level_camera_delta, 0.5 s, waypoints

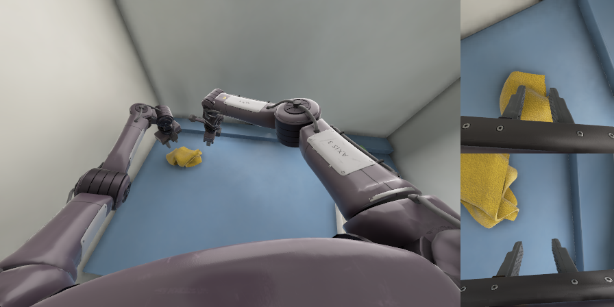R -104 592 524, -19 95 25, 16 -22 96, 44. L -297 602 509, -16 97 16, 62 -3 78, 36. Base. Camera 688, 0 81 59, 100 0 0

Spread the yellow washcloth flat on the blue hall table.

R500500500 L488542512491499494496 B500500500
